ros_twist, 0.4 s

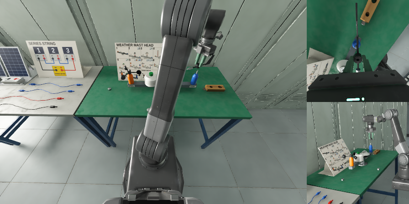R 520 -292 243, 0 0 -100, -87 -50 0, 25. Base. Head 0 50. Camera -91 -1 588, 64 0 -77, 0 -100 0

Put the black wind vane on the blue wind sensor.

twist: {linear: {x: 0.033, y: -0.039, z: -0.036}, angular: {x: 0.00, y: 0.01, z: -0.93}}
gripper: {position: 0.000}
cmd_vel: {linear: {x: 0.000, y: 0.000}, angular: {z: 0.000}}
head: {pan: 0.00, tilt: 0.00}
